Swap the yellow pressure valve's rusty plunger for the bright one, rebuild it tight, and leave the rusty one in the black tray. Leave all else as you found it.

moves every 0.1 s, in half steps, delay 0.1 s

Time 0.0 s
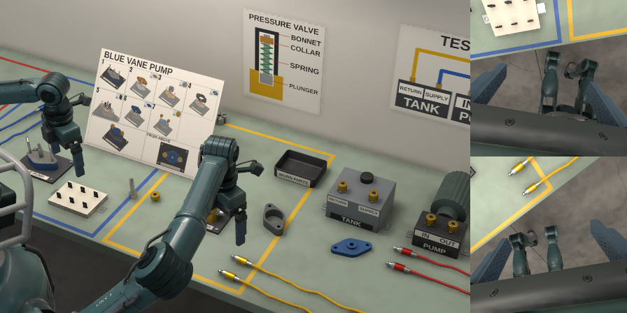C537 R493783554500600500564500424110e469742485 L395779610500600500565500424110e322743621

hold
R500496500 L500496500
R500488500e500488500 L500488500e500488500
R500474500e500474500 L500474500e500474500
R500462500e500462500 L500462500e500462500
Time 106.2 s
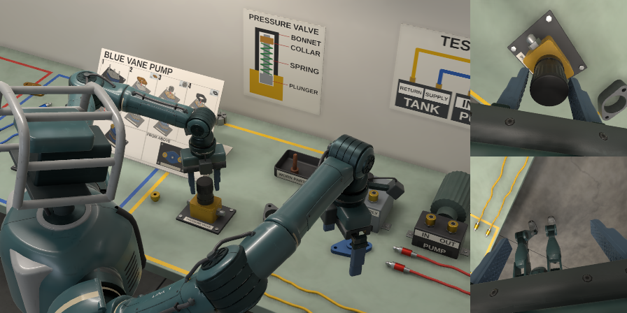C537 R550741495500600500530500405110e501700440 L478814626500600500590500543053e405747641

L500500500500388500460
L500498500500428500460
L500500500502472501460
L498500499502496501460
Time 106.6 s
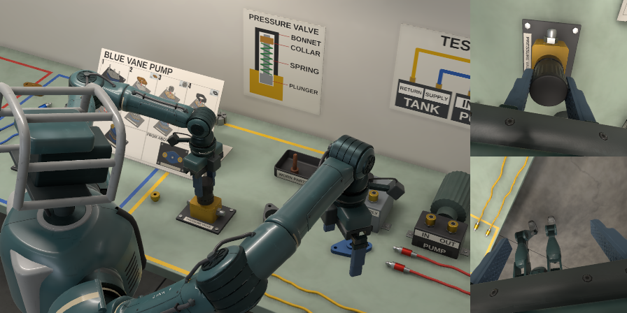C537 R550741495500600500530500405110e501701441 L479814626500600500555500583043e405746641

L498500499500502500490
L498500499500502500490
L498500499500500500490
hold
hold
L498500499500502500500
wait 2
L498500499500550500500
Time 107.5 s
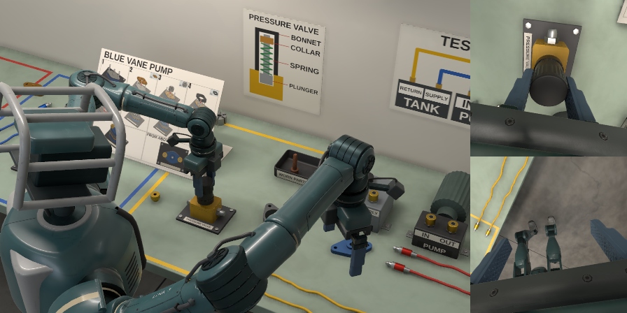C537 R550741495500600500530500405110e501701441 L479814626500600500555500583042e405746641

L498500499500600500500
L498500499500624500500
L498500499500624500500
L498500499500624500500e501494498
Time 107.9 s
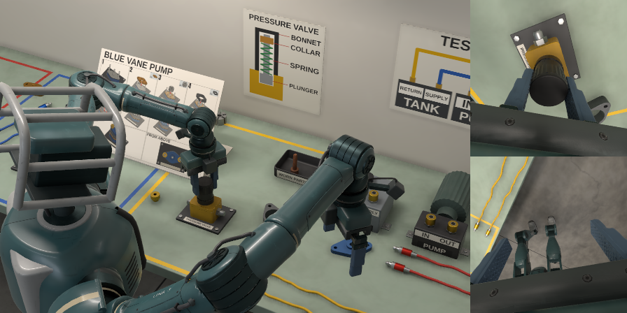C537 R550741495500600500530500405110e501701441 L479814626500600500596500530042e405747641

L498500499500622500500
L498500499500622500500
L498500499499622502500
L498500499499622502500
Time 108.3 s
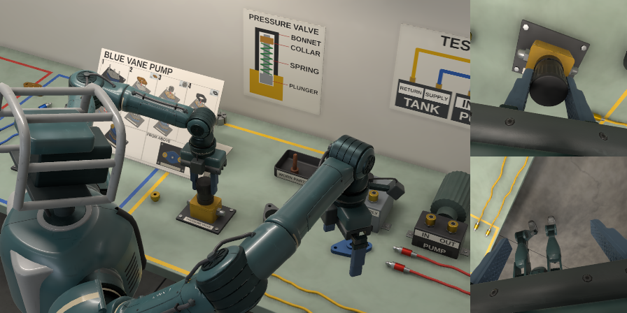C537 R550741495500600500530500405110e501701441 L478814626500600500583500444042e405746641

L498500499499622502500
L498500499499622502500e503496500
L498500499499622502500
L498500499499622502500
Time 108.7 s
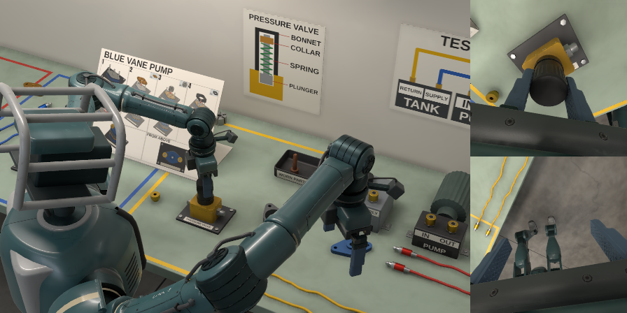C537 R550741495500600500530500405110e501700440 L478814626501600500497500400042e405746641

L498500499499622502500
L498500499499622502500e503498500
L498500499499622502500
L498500499499622502500
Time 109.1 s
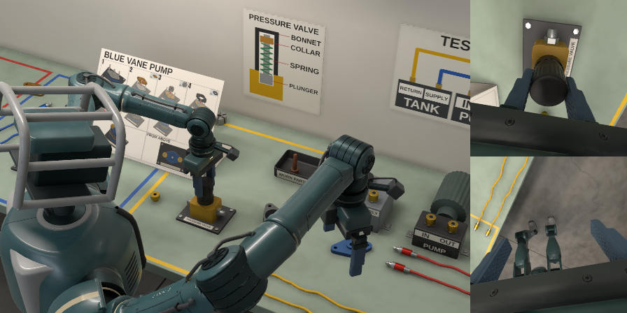C537 R550741495500600500530500405110e501700440 L478814626501600500428500431042e405746641

L498500499499622502500e504494498
L498500499499624502500
L498500499499622502500
L498500499499622502500
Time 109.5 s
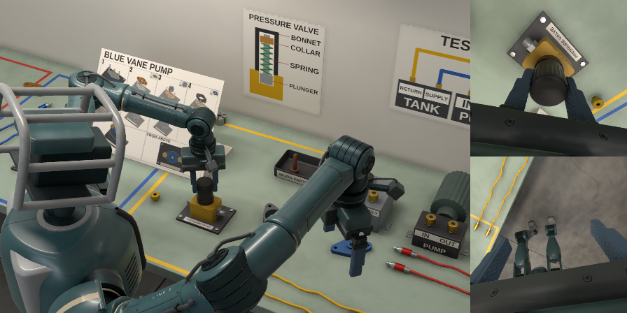C537 R550741495500600500530500405110e501701441 L479815626500600500403500524042e405746641

L498500499502622501500
L498500499502624501500e503496500
L498500499500616500500
L498500499500574500500
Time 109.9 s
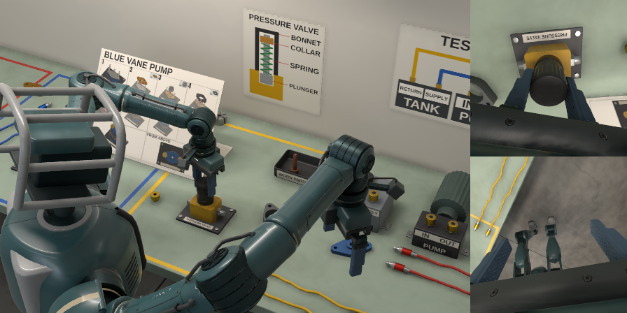C537 R550741495500600500530500405110e501701441 L479815626500600500455500589043e405746641

L498500499502532501500
hold
hold
L500500500500506500527
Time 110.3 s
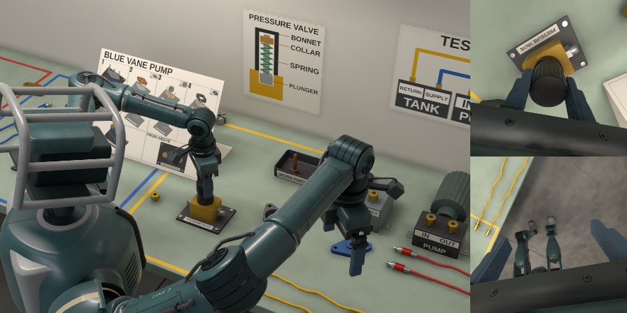C537 R550741495500600500530500405110e501701441 L478815626500600500465500594043e405746641

hold
L500500500
hold
hold
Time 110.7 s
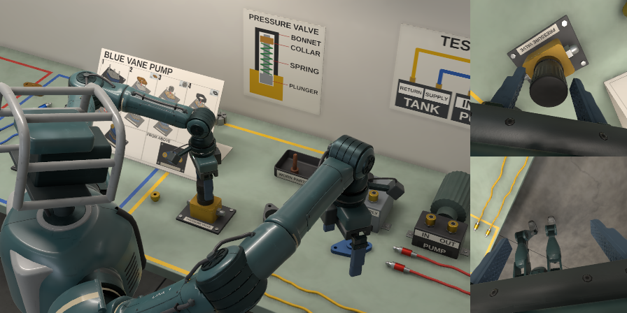C537 R550741495500600500530500405110e501701440 L478815626500600500468500595070e405746641

hold
L500496500
L500476500
L498450499
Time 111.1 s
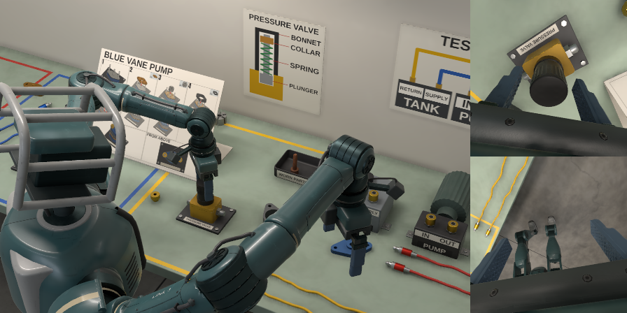C537 R550741495500600500530500405110e501701441 L478811626500600500468500595070e405746641

L488428487
L471420473
L449438455
L435466440
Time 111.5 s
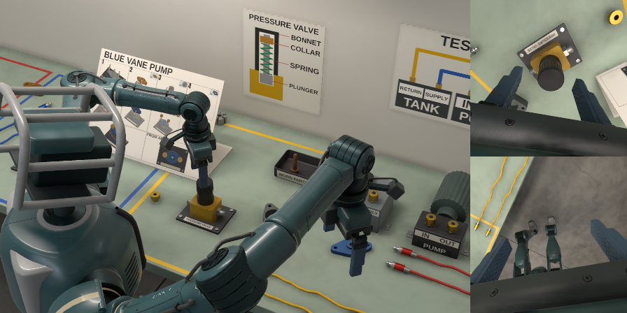C537 R550741495500600500530500405110e501701441 L472798620501600500468500595070e399746640

L441486445
L457494461
L477500478
hold
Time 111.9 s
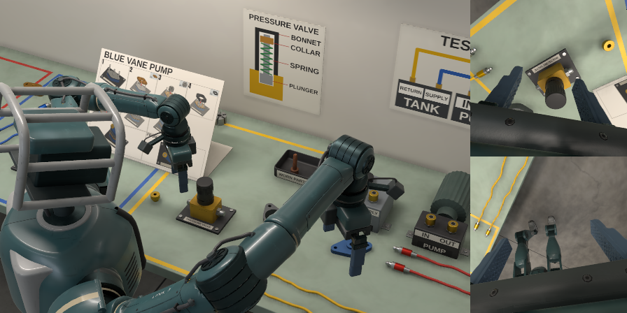C537 R550741495500600500530500405110e501701441 L463796612500600500468500595070e392749639

hold
hold
hold
hold
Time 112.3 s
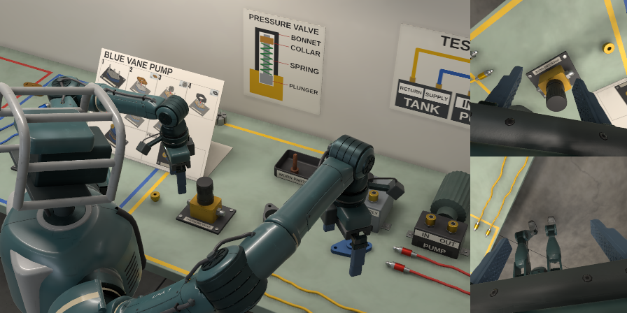C537 R550741495500600500530500405110e501701441 L463796612500600500468500595070e392749639

hold
hold
hold
hold
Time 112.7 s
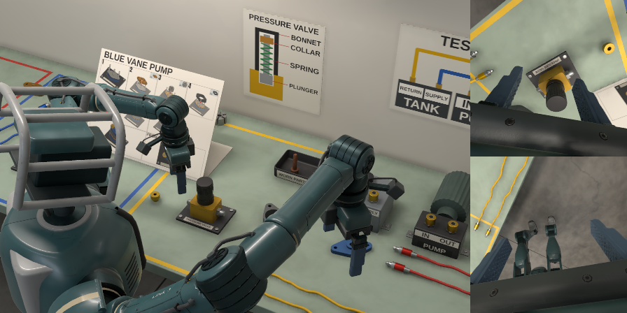C537 R550741495500600500530500405110e501701441 L463796612500600500468500595070e392749639

hold
hold
hold
hold
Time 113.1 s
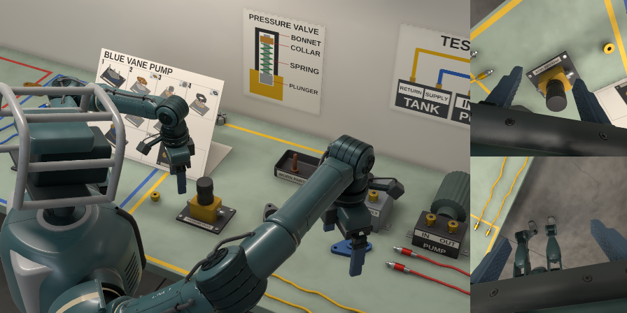C537 R550741495500600500530500405110e501701441 L463796612500600500468500595070e392749639

done
